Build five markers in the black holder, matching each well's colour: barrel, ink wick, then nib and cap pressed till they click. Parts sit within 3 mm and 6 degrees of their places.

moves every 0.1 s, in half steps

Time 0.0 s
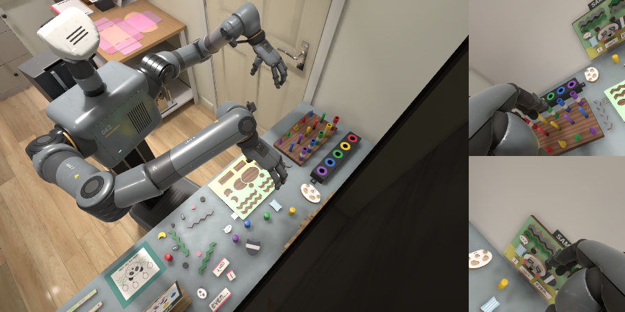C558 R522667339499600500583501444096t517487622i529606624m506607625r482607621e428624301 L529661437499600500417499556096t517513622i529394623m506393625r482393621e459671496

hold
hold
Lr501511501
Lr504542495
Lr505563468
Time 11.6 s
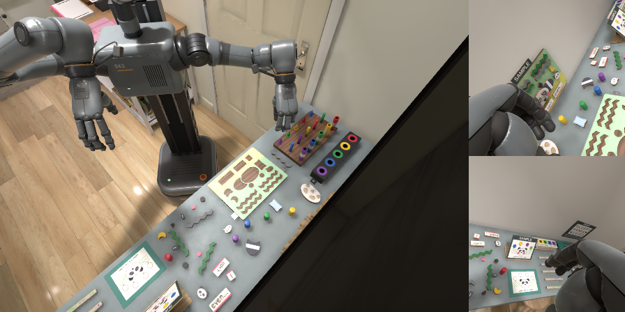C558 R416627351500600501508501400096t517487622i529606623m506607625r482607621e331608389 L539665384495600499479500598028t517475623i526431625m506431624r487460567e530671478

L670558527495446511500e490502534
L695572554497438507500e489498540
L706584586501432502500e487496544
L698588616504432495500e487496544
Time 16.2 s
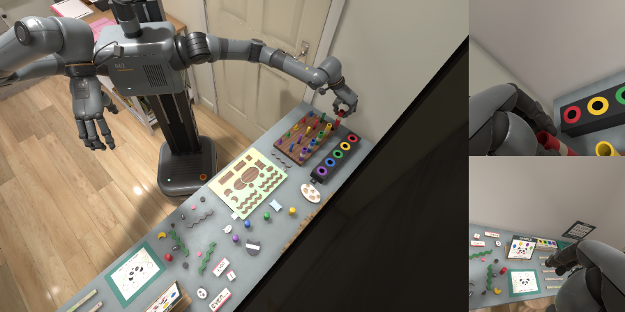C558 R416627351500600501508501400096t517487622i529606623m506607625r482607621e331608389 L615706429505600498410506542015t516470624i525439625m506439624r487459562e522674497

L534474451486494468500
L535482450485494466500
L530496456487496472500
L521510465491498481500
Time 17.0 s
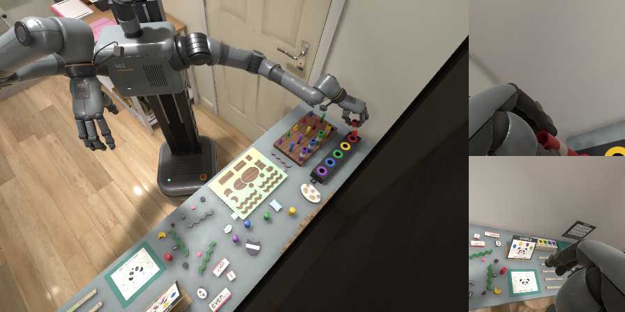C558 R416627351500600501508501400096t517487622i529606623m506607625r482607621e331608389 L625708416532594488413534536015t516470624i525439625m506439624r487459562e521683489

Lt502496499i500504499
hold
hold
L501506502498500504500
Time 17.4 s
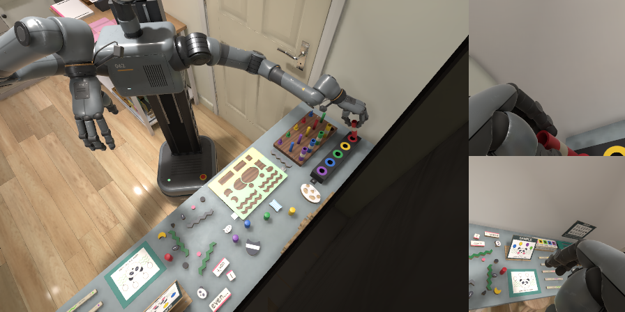C558 R416627351500600501508501400096t517487622i529606623m506607625r482607621e331608389 L625708416532594488413534536015t517471624i525439625m506439624r487459562e521683489

L507516503494500509500
L506516501496502508500
L500514503
L497508502501500504500
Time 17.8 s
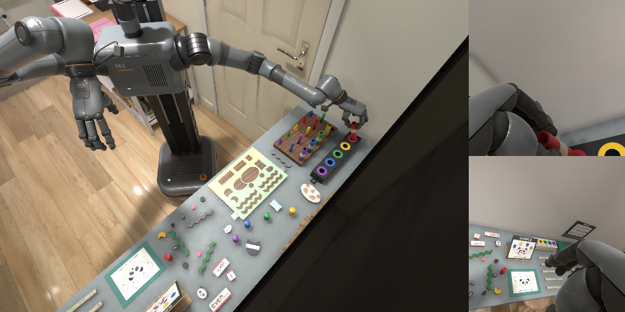C558 R416627351500600501508501400096t517487622i529606623m506607625r482607621e331608389 L625711416527595485412531536015t517471624i525439625m506439624r487459562e521683488

L498506501503500508500
L509502496507500517500
L523500491512500526500
L529500486514500532500
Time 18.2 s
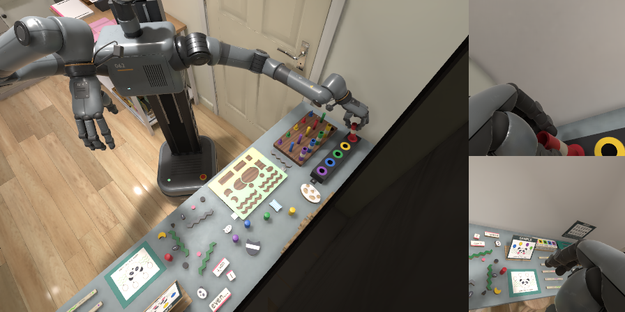C558 R416626351500600501508501400096t517487622i529606623m506607625r482607621e331608389 L626712416518598489410521537015t517471624i525439625m506439624r487459562e526678484

L529502489514498532500t499496499
L526504491514498529500
L523506494512500523500
L516502498506500515500
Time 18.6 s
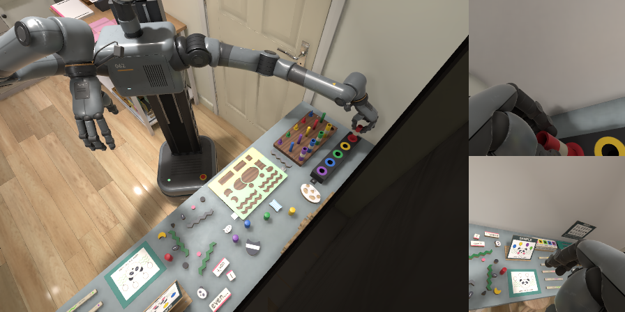C558 R416627351500600501508501400096t517487622i529606623m506607625r482607621e331608389 L631714413493600500408494538015t516471623i525439625m506439624r487459562e533667465

hold
hold
hold
L494512499501500492500
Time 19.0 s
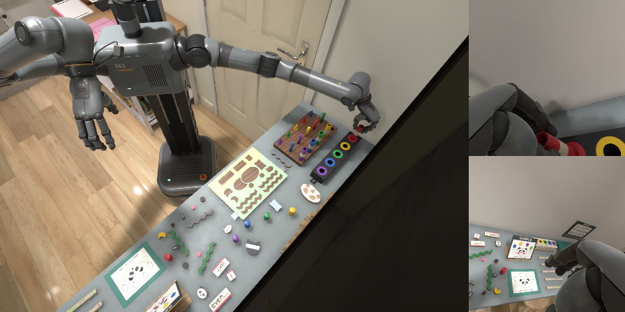C558 R416626351500600501508501400096t517487622i529606623m506607625r482607621e331608389 L632714413490600500408491538015t516471623i525439625m506439624r487459562e534665461

L488524497501500484500
L490528500
L496524501t501497500i500503499
L500516500t500499500i500501500m500501500
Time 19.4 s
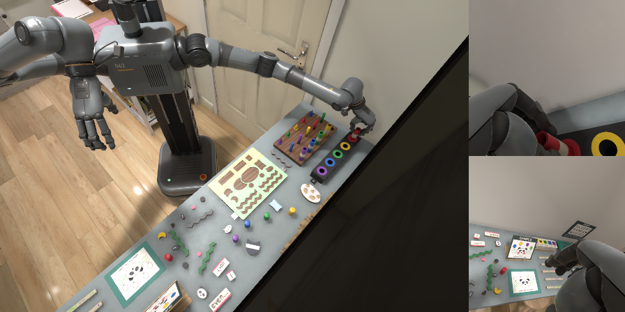C558 R416627351500600501508501400096t517487622i529606623m506607625r482607621e331608389 L631719413497600501408497538015t516471623i525439625m506439624r487459562e532670467

L500510500t500501500i500499500m500499500
Li500498500m500498500
Lt500502500i500498500m500497500
Lt500503500i500497500m500497500
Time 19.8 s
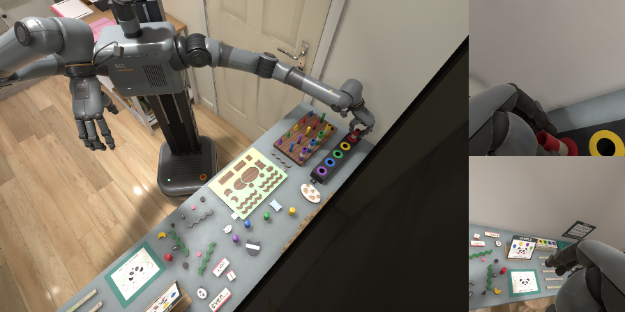C558 R416627351500600501508501400096t517487622i529606623m506607625r482607621e331608389 L631720413497600501408497538018t516472624i525438625m506437624r487459562e532671467

Lt500505500i501494500m500495500r500500501
Lt501502500i501494500r500501503
Lr500501504
L498492501m500498500
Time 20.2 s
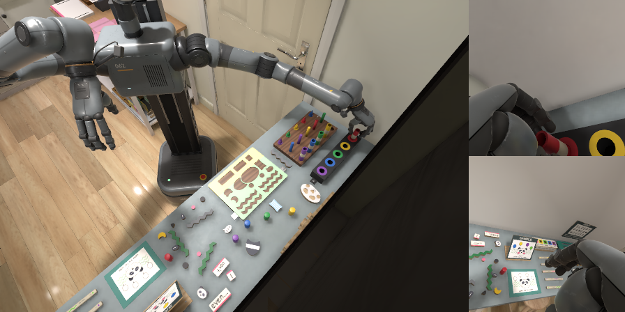C558 R416627351500600501508501400096t517487622i529606623m506607625r482607621e331608389 L631721413497600501408497538027t517476624i525431625m506432624r487460564e532671467

L498476501r500500502e504486509
L497454500i500500499e503478515
L493426500r500500501e506472518
L474422504500504500500
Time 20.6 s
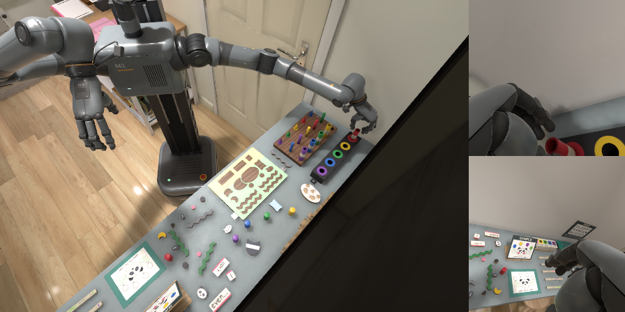C558 R416627351500600501508501400096t517487622i529606623m506607625r482607621e331608389 L630711413497600501407497538028t517475624i526431624m506431624r487460566e533667470

L439448515499514498500
L413478526499520498500
L403492533499520498500
L406506531499518498500
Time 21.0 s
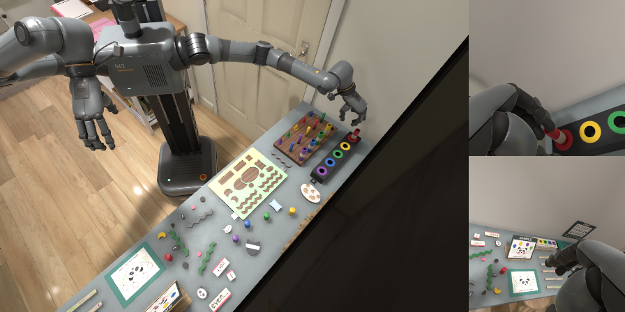C558 R416627351500600501508501400096t517487622i529606623m506607625r482607621e331608389 L617703417499600500412499547028t517475624i526431624m506431624r487460567e527671489

L419524524500516500500
L443544517500512500500e464526546
L471566508e476522522
L492570503t500496500i500504500m500504500
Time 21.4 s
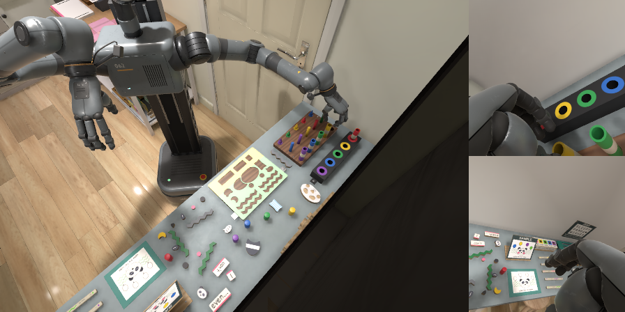C558 R416626351500600501508501400096t517487622i529606623m506607625r482607621e331608389 L602712422501600500417501556028t517475624i526431624m506431624r487460567e519677499

L500558500
L500538500t500499500i500499500m500499500
Lt500496499i500501500m500501500r500500499
Lt500499500r500501500
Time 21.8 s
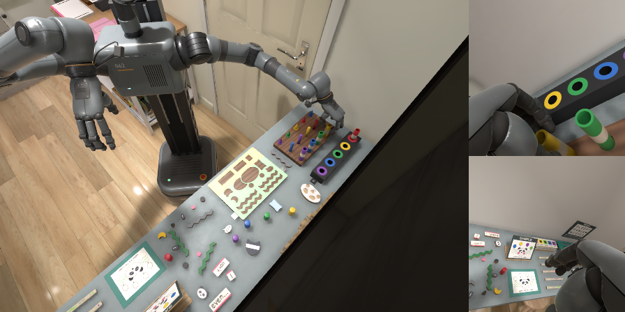C558 R416627351500600501508501400096t517487622i529606623m506607625r482607621e331608389 L602720422500600500417500556022t517472623i525433624m506433624r487460566e518680499

Lt500498500i500501500m500501500r500500499
L500500500t500497500i500501500m500501500r500500498
L502502499501502502500t500497500i500503500m500504500r500500501
Lt500496500i500504500
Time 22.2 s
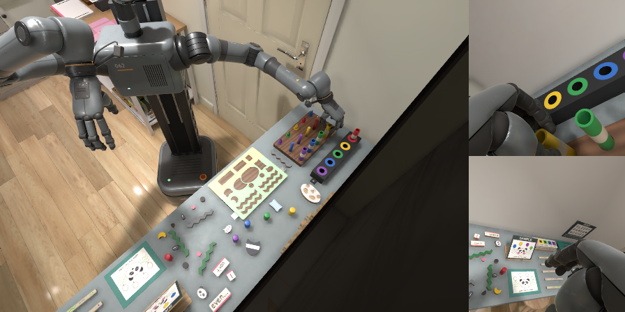C558 R416627351500600501508501400096t517487622i529606623m506607625r482607621e331608389 L602720422500600500417500556017t517469623i525435624m506435624r487460565e518680499

L502500499t500499500i500504500m500505500
Li500499500m500501500
Lt500496499i500500499m500501499r500499498
L500500500r500500497
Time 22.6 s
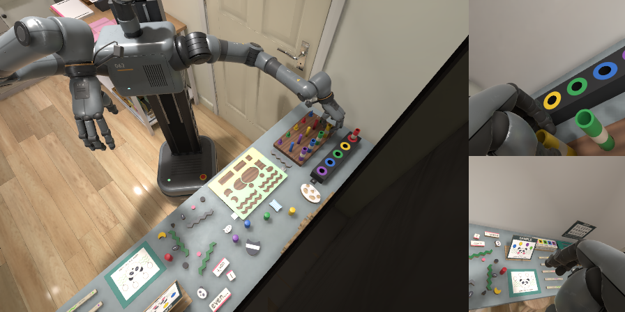C558 R416627351500600501508501400096t517487622i529606623m506607625r482607621e331608389 L602720422500600500417500556015t517468624i525436624m506437625r487460566e519679498

L500492500t500495499i500502500m500502499r500500497
L500478500r500500497
L502456496
L506434491499500498500r500499498
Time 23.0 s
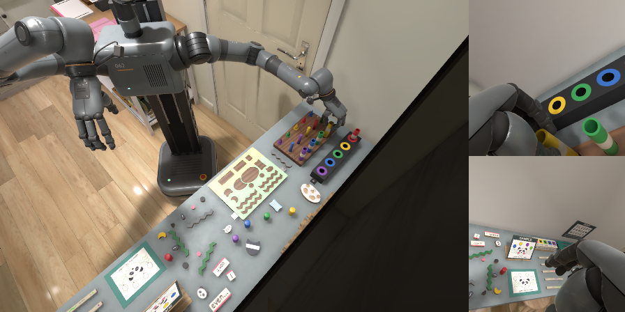C558 R416627351500600501508501400096t517487622i529606623m506607625r482607621e331608389 L603714421500600500417500556015t517468624i525436625m506437625r487459562e520678498

L513432481494496492500
L522456469489494481500
L528478460484492475500
L531490455483490473500
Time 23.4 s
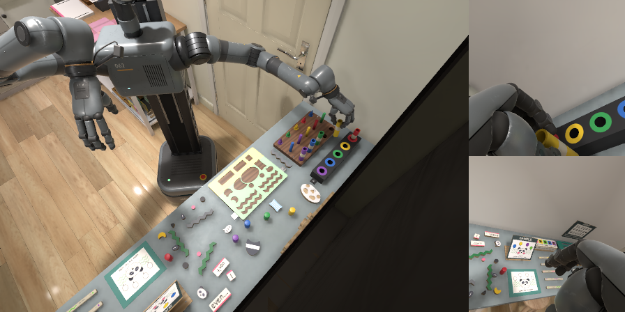C558 R416627351500600501508501400096t517487622i529606623m506607625r482607621e331608389 L608705414514599492416517551015t517468624i525436625m506437625r487459562e521678495

L533496456484490475500
L527504466486492478500
L517512475489496485500e494522485
L509522486494498492500e496514491
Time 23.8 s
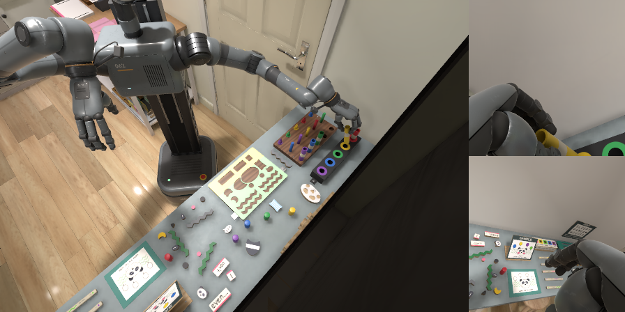C558 R416627351500600501508501400096t517487622i529606623m506607625r482607621e331608389 L614707407528595484417532545015t517468624i525436625m506437625r487459562e520684490

L505524494
L503514498
hold
hold
hold
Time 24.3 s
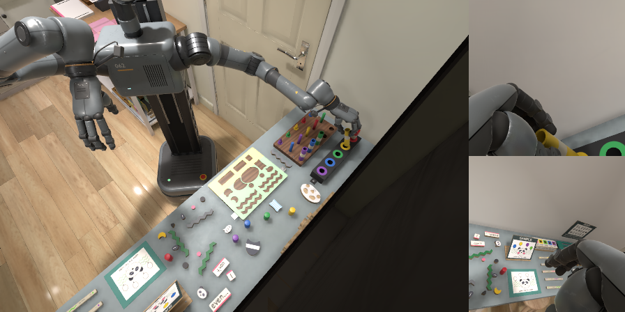C558 R416627351500600501508501400096t517487622i529606623m506607625r482607621e331608389 L615709406529594484417533545015t517468624i525436625m506437625r487459562e520685489

L500506503497500500500
L498512504494500499500
L498512504
L497508502
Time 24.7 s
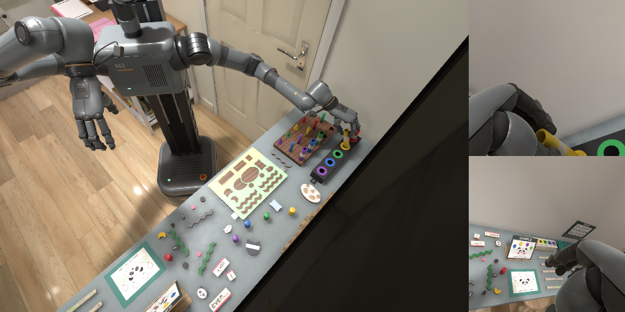C558 R416627351500600501508501400096t517487622i529606623m506607625r482607621e331608389 L614711406529594482417534544015t517468624i525436625m506437625r487459562e518687490

L497508502504500505500
L502504499505500511500
L514500492510500520500
L523500488514500527500
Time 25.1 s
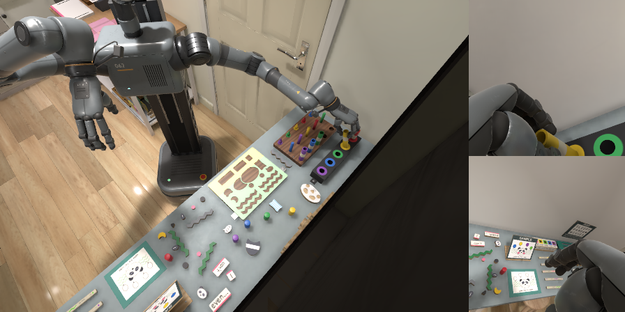C558 R416627351500600501508501400096t517487622i529606623m506607625r482607621e331608389 L615712406521597485415526545015t517468624i525437625m506437624r487459562e522684488

L527500486517500530500
L527502486517500530500
L523504488514500527500
L519506491512500521500
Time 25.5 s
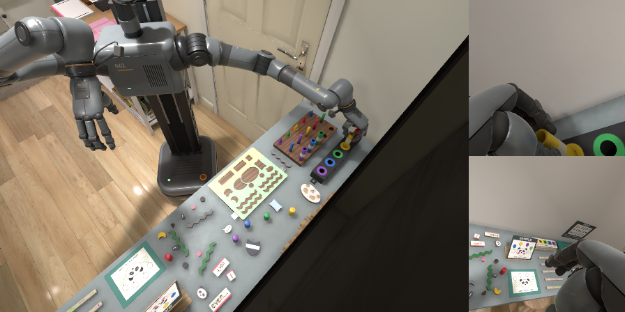C558 R416627351500600501508501400096t517487622i529606623m506607625r482607621e331608389 L620714403499600497412501547015t517468624i525437625m506437625r487459562e530673474

L510502497508500511500
L504498499
L500500500500500500500
Lt502496499i500502499
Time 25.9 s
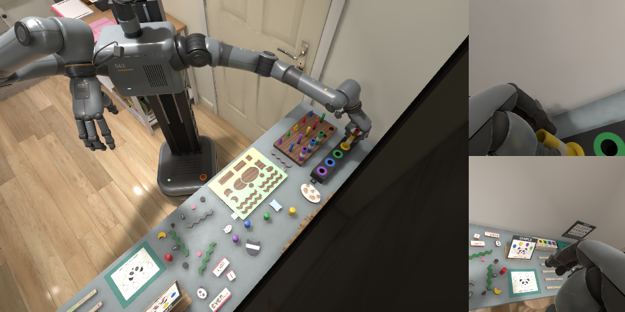C558 R416627351500600501508501400096t517487622i529606623m506607625r482607621e331608389 L621714403494600501412494547015t517468624i525437625m506437625r487459562e532671469

L498502501
L496510501498500494500
L491520501496500488500
L491526501
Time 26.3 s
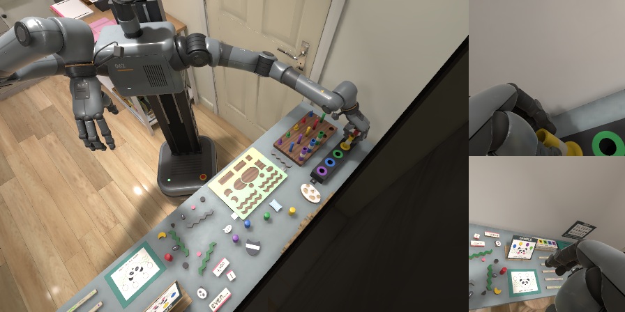C558 R416627351500600501508501400096t517487622i529606623m506607625r482607621e331608389 L620716403498600499412499547014t518468624i525436624m506437624r487459562e530673473

L496524501t500497500m500501500
L500518500t500499500i500501500
L500510500t500501500i500499500m500499500
Li500498500
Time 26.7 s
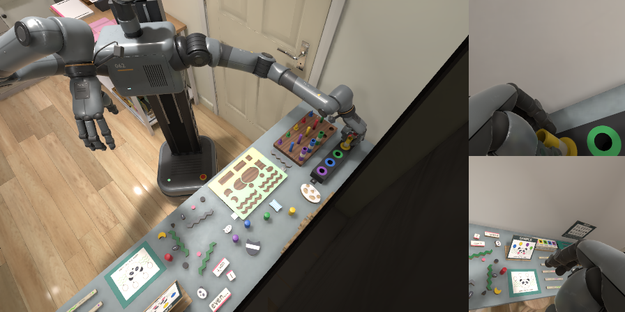C558 R416627351500600501508501400096t517487622i529606623m506607625r482607621e331608389 L620720403499600499412500547016t518469624i525436624m506437625r487459562e530675473

Lt500502500i500498500m500498500
Lt500503500i500497500m500497500
Lt500506500i500496500m500495500r500500501
Li500498500r500501503
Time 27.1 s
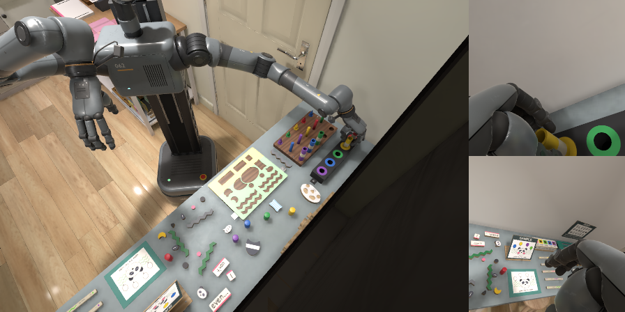C558 R416627351500600501508501400096t517487622i529606623m506607625r482607621e331608389 L620720403499600499412500547023t518472624i525433624m506433625r487459562e530675473

Lt499503500i500499500m500498500r500501504
L500492500
L500476500r500500502
L498454501
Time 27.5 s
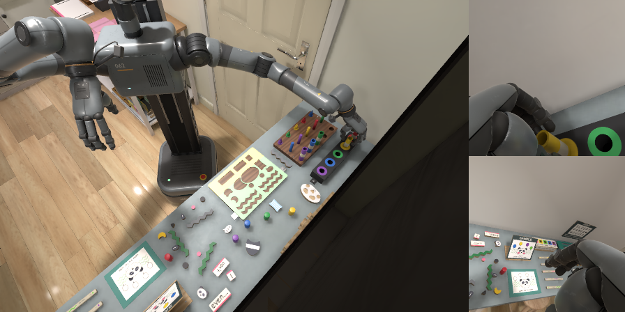C558 R416627351500600501508501400096t517487622i529606623m506607625r482607621e331608389 L620718403499600499412500547027t517475624i525432624m506431625r487460566e530674473

L494428502r500500501
L475424506500504500500e504474529
L442446515502512499500
L414476525502518499500
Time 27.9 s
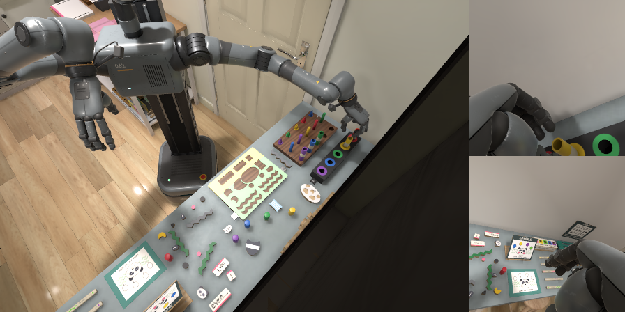C558 R416627351500600501508501400096t517487622i529606623m506607625r482607621e331608389 L614705405500600499414500551027t517475624i525432624m506431625r487460567e530671480

L404492531501520502500
L408508530501520502500
L420528523501518502500
L445546516501512502500
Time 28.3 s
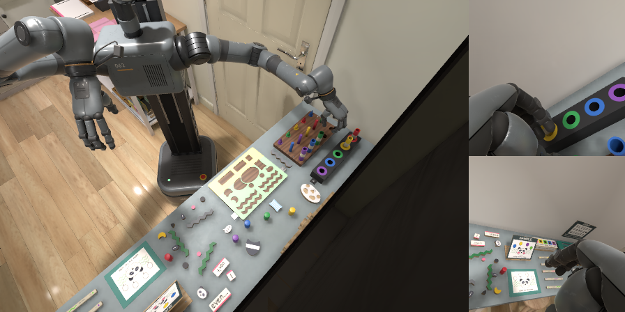C558 R416626351500600501508501400096t517487622i529606623m506607625r482607621e331608389 L595705411501600499422501562027t517475624i525432624m506431625r487460567e522677495

L473564507
L494568502t500496500i500503500m500504500e487516507
L502556499t500495499i500501500m500502499r500500499
L500536500t500498500m500501500r500500501
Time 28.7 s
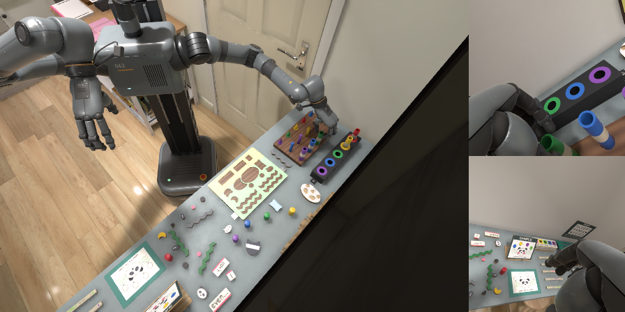C558 R416627351500600501508501400096t517487622i529606623m506607625r482607621e331608389 L592718412500600500423500564022t517472624i525433624m506434624r487460566e518681497

L498516501t500499500m500501500r500500501
Lt500497499i500501500m500502500r500500498
Lt500499500i500500501m500499500r500500499
Lt500496499i500501500m500501500r500500499
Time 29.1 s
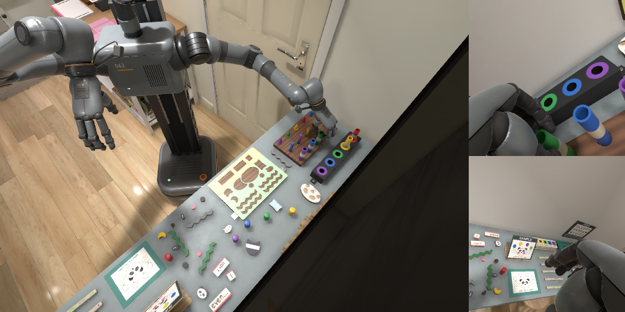C558 R416627351500600501508501400096t517487622i529606623m506607625r482607621e331608389 L591720412500600500423500564020t517470623i525433625m506435624r487460566e518682497

L502500499t500498500i500504500m500504500r500500501
L502498499t500497500i499506499
L502498499m500505500
Lt500501500i500501500m500501500
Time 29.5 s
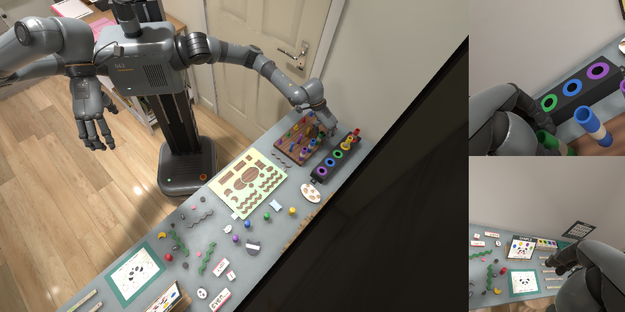C558 R416627351500600501508501400096t517487622i529606623m506607625r482607621e331608389 L592720411500600500423500564015t517469624i525437624m506438625r487460566e518682497

Lt500497499m500501499r500500499
Lr500500497
L500492500t500495499i500502499
L500478500r500500497
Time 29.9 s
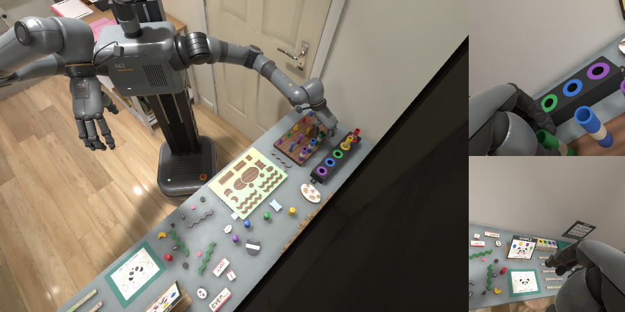C558 R416627351500600501508501400096t517487622i529606623m506607625r482607621e331608389 L592720411500600500423500564016t517469623i525437625m506437624r487460564e518682497

L500456497m500502500r500499498
L506434491499500498500i500502500r500499498
L513432481494500492500t501497499
L523454471487498482500
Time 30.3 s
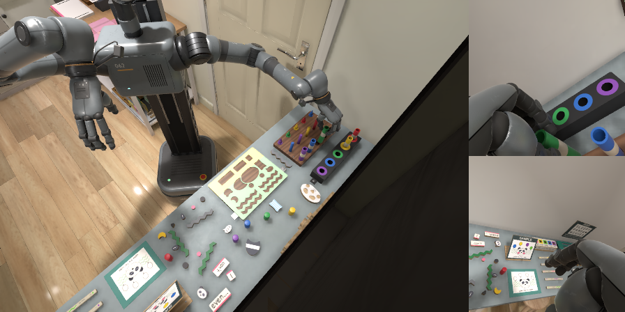C558 R416627351500600501508501400096t517487622i529606623m506607625r482607621e331608389 L593708409502600498423503564015t517469623i525437625m506437625r487459562e521679496

L530478463481496477500
L534492458478496476500
L532498459479496478500
L528502467483496480500
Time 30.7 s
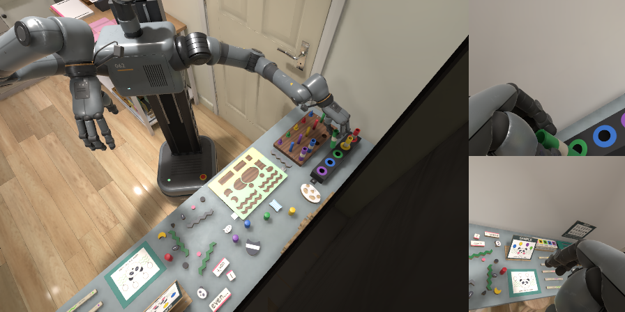C558 R416627351500600501508501400096t517487622i529606623m506607625r482607621e331608389 L601705400519597484423525559015t517469623i525437625m506437625r487459561e520684492

L520510476487498485500
L511524487
L505524494
hold
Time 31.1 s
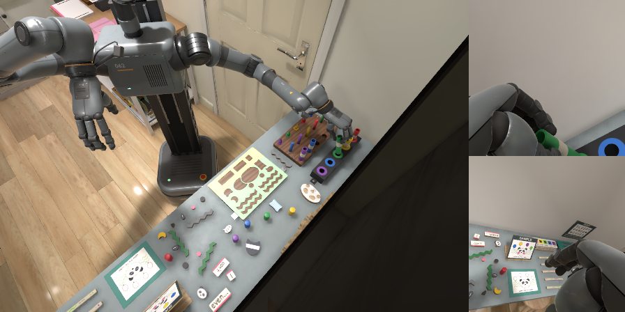C558 R416627351500600501508501400096t517487622i529606623m506607625r482607621e331608389 L604709396525594479425533557015t517469623i525437625m506437625r487459561e518688489

L500502500
hold
hold
L500500500500498493500
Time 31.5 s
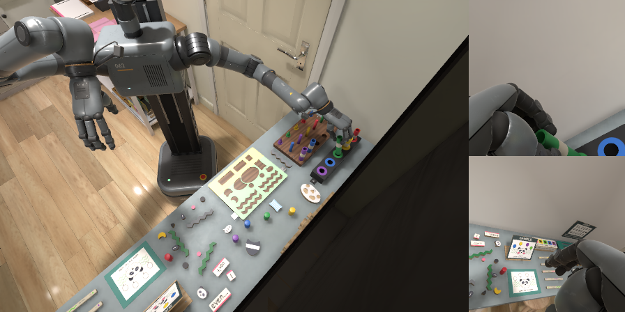C558 R416627351500600501508501400096t517487622i529606623m506607625r482607621e331608389 L604709396526594479425534557015t517469623i525437625m506437625r487459561e518688489

L500504503502498489500e492508506
L498508501
L498510501500500497500
L498510501
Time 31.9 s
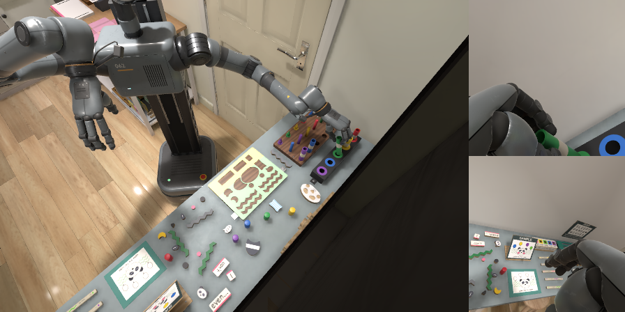C558 R416627351500600501508501400096t517487622i529606623m506607625r482607621e331608389 L604710397531593480426537557015t517469623i525437625m506437625r487459561e517690489

L497510502
L498506501502500503500
L502504499506500508500
L511502492513500518500
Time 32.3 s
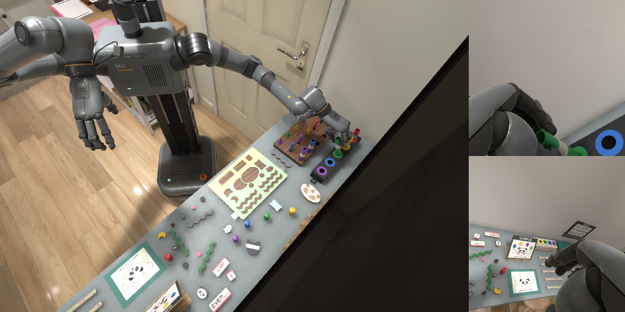C558 R416627351500600501508501400096t517487622i529606623m506607625r482607621e331608389 L604712397527595482425532558015t517469623i525437625m506437625r487459561e517689489

L521500485519500526500
L526500481523500528500
L524502482522500526500
L521504485518498524500
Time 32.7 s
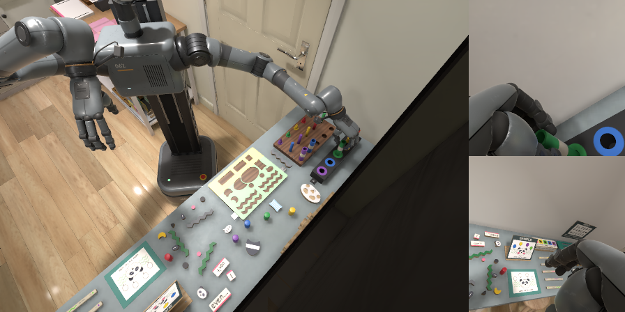C558 R416627351500600501508501400096t517487622i529606623m506607625r482607621e331608389 L609714393506600498421506561015t517469623i525437625m506437625r487459561e527678478

L516506488514498519500
L509504496508500511500
hold
hold
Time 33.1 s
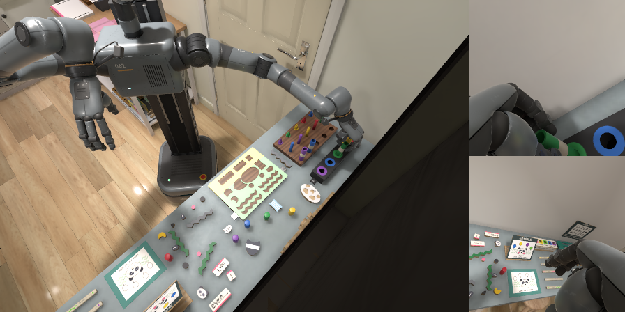C558 R416627351500600501508501400096t517487622i529606623m506607625r482607621e331608389 L610714392499600503421497561015t517469623i525437625m506437625r487459561e530674471

hold
L496510501497500492500
L491522501496500488500
L491526501497500492500
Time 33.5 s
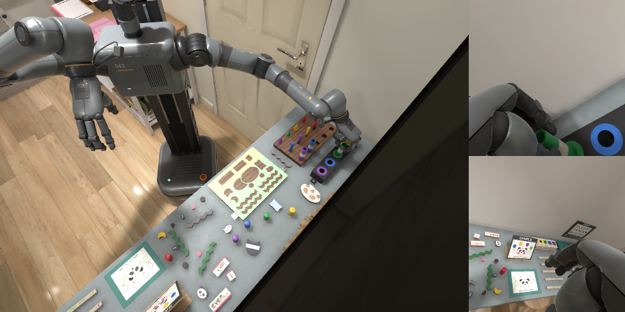C558 R416627351500600501508501400096t517487622i529606623m506607625r482607621e331608389 L609717393504600501421503561015t517469623i525437625m506437625r487459561e529676474

L496522501t500498500i500501500m500502499
L498516501499500498500t500499500m500501500
L500510500t500501500i500499500m500499500
Lt500501500m500498500
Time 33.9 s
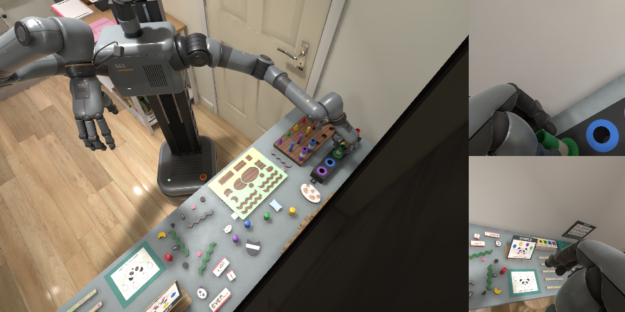C558 R416627351500600501508501400096t517487622i529606623m506607625r482607621e331608389 L609720393505600500421504561017t517470623i525436625m506437625r487459561e528679474

Lt500502500i500498500m500498500
Lt500503500i500497500m500497500
Lt500504500i500495500m500495500r500500501
Lr500501503
Lt500502500r500501504
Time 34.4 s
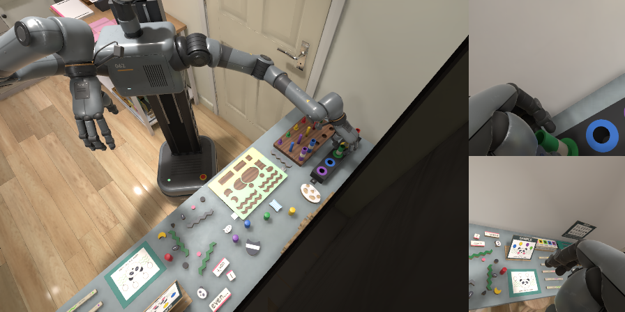C558 R416627351500600501508501400096t517487622i529606623m506607625r482607621e331608389 L609720393505600501421504561025t517474623i525432625m506432625r487459563e528679474

L498492501
L498478501t500501500r500500502
L498458501
L496430501r500500501e512470506
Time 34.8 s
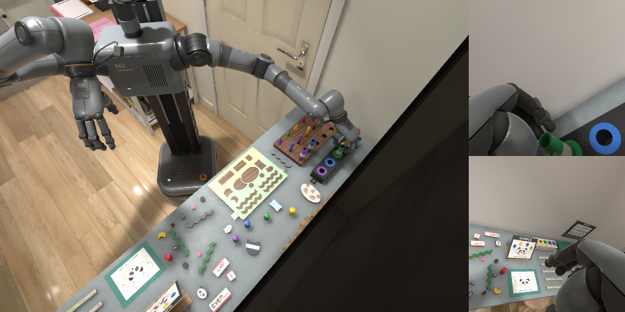C558 R416627351500600501508501400096t517487622i529606623m506607625r482607621e331608389 L609716393505600500421504561027t517475623i526431625m506431625r487460566e528677475

L479422505501504502500
L445442516500510503500
L416472524501516504500
L405490529502520506500
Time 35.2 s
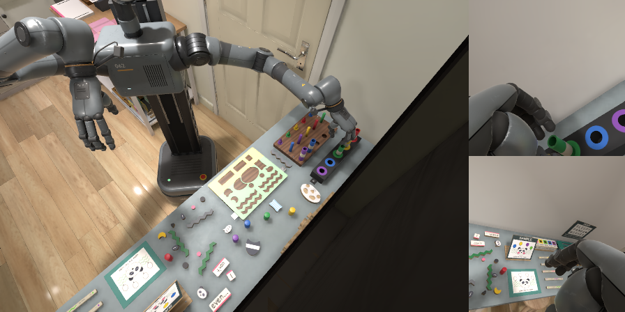C558 R416627351500600501508501400096t517487622i529606623m506607625r482607621e331608389 L599703396504600500425503566027t517475623i526431625m506431625r487460566e527675483

L408506530500520507500
L422526525499516506500
L443544517501512504500
L471564508
